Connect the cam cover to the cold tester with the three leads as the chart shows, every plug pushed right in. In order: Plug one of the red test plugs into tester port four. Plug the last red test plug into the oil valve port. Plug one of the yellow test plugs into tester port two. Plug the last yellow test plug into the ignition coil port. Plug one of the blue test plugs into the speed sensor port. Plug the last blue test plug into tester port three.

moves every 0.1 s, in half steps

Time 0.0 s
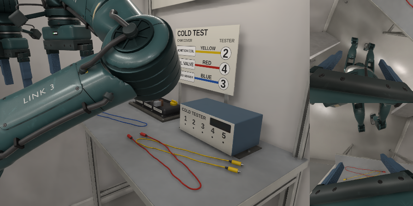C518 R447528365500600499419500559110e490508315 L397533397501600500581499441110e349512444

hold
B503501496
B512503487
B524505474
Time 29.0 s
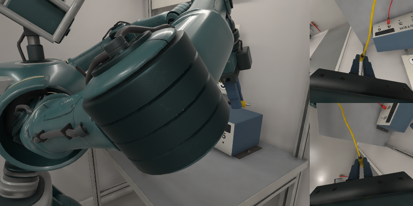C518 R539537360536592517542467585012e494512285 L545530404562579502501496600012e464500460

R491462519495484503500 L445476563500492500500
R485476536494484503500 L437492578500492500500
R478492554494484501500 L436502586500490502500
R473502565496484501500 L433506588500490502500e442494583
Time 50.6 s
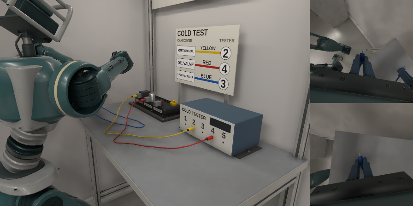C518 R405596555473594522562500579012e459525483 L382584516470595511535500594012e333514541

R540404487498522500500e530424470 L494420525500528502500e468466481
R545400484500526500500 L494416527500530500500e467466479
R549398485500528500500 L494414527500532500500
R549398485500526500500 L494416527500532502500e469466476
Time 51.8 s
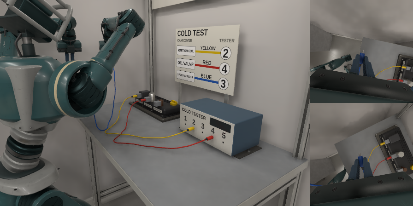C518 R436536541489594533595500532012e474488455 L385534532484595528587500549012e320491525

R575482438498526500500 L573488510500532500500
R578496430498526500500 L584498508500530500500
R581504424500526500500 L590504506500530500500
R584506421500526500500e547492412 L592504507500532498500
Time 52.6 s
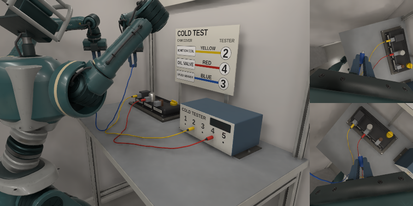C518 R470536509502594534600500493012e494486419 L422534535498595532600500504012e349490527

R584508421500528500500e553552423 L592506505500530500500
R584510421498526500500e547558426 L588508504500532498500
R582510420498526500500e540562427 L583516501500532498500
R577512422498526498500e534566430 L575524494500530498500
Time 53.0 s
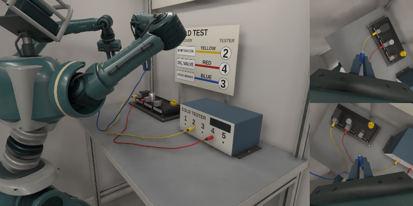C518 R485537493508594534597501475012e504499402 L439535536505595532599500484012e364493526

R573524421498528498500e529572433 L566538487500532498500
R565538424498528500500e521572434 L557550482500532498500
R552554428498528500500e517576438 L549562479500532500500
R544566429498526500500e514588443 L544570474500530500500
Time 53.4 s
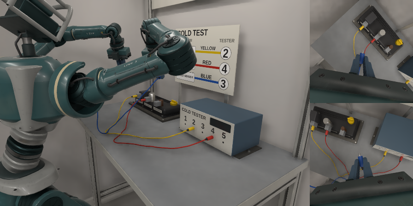C518 R501546475516594531589500454012e509515388 L454546532513595530591500458012e373499526

R540576431500526500500e504590440 L540574471500530500500
R536584430500528500500 L538574471498532498500e527544512
R534586430498528500500 L539574469498532498500
R534588430498526500500 L541574469498532500500
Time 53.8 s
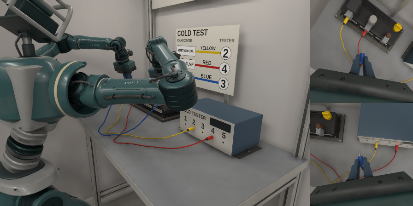C518 R509563459521594527578501437012e508536375 L463562525520595525579500439012e379508528

R534586432498526500500 L541574469500530500500
R534584432498526500500 L540574471500530498500
R533580436500526500500 L539570477500528498500
R534580442500524500500 L541564483500524500500
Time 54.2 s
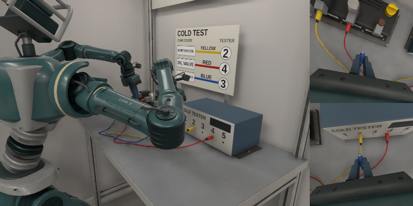C518 R515579447525594523566500425012e499554362 L471576520524595521565500424012e386517527

R536570457498518498500 L542552492500518500500
R538556475498514498500 L538542501498514500500
R536540491500510500500 L531528508500508498500
R530528502500506500500 L527518512500504498500
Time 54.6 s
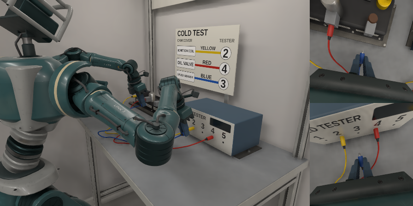C518 R524594439529594519555500416012e493559357 L480588519527595518555500416012e392525525

R521516507e510478503 L519510509
R515508510e510476501 L511506508
hold
L502500502
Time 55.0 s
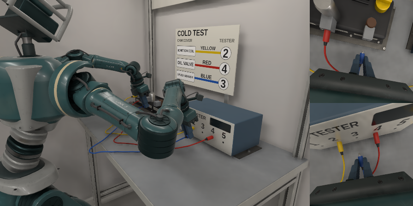C518 R527597440529594518554500416012e495555358 L483589521527595517554500416012e395527523

hold
hold
hold
hold
R507500505 L504500501
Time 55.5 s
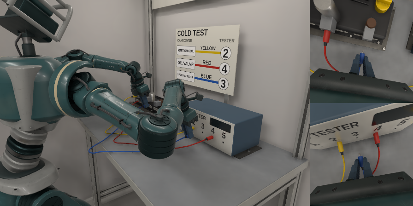C518 R527596440529594518554500416012e495555358 L483589521527595517554500416012e395527523

R515502508 L508498503
R524504513 L515498506
R532504519e520470515 L519498509
R532504519 L521498509
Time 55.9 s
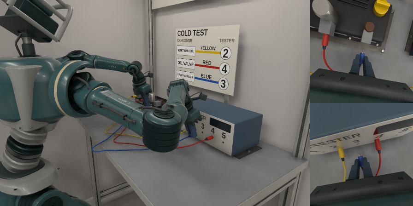C518 R532597443529594518554500416012e498551360 L486589522527595517554500416012e397528521

R528502518 L520498513
R522500515 L521500511500502500500
R518500513 L519500511
R519500511 L517500510
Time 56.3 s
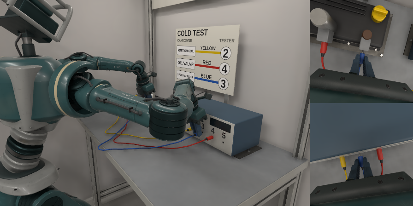C518 R537597446529594518553500416012e501548364 L490588524527595517553500415012e400530518

R519500511 L519500511
R518502513 L519500511
R516502512 L519500511
hold
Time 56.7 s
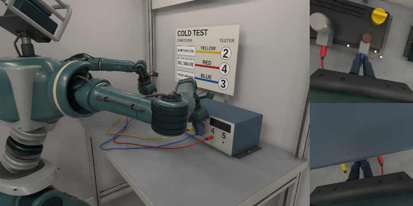C518 R539597447528594517553500415012e503546366 L491588525526595517553500415012e403532515

R511502508
hold
hold
R507502505 L509500505
R504502503 L504500503
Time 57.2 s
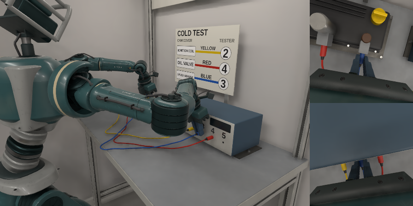C518 R539597447528594518553500415012e503546366 L491588525526595517553500415012e403532515

R498502500 L500500500
R496502497 L496500497
R494500497
L496498497
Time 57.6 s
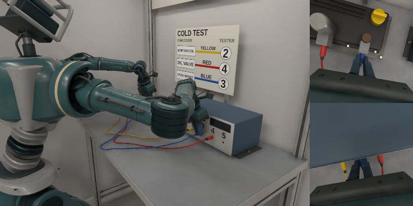C518 R539597447530594519553500415012e502547365 L491589525528595517553500415012e401531517

hold
hold
R498498500500500500500 L498498500500500500500
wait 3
R500500500 L500500500
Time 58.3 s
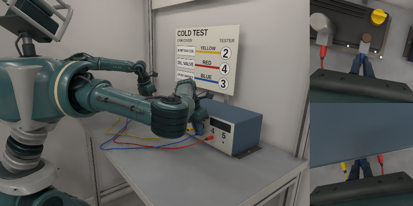C518 R539597447530594519553500415012e502547365 L491589525528595517553500415012e401531517

hold
hold
hold
R498500500500500500516 L498500500500500500516
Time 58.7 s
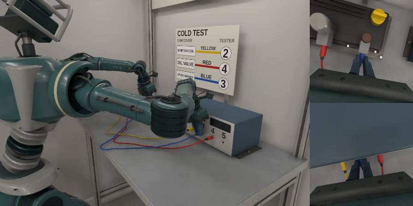C518 R539597447530594519553500415012e502547365 L491589525528595517553500415012e401531517

hold
hold
hold
R500498500 L500498500
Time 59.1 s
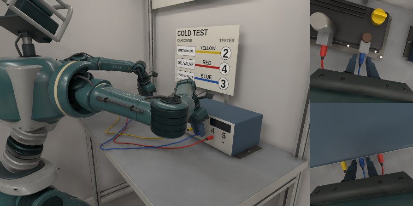C518 R538597447530594519553500415028e502547365 L491589525528595517553500415028e401531517

R497492495 L497490495
R489480490 L489480490
R478464485500500502500 L480462485
R468450481 L470448482
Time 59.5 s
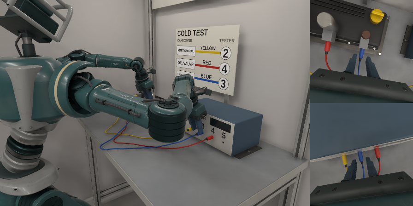C518 R535591445529594519553500415028e500548363 L488582523528595517553500415028e399527519

R459438476 L459438476500500502500
R452434469 L451434471
R452436467 L452434469
R455442472e491518493 L455440472
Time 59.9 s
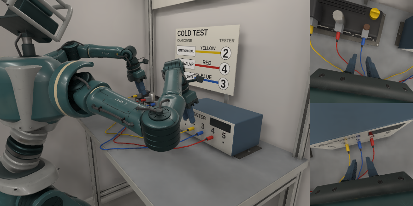C518 R526579439529594519554500416028e497551359 L479570518527595517553500415028e391517523

R467456479 L467456479
R480472487 L478474487
R491488495 L491488493
hold
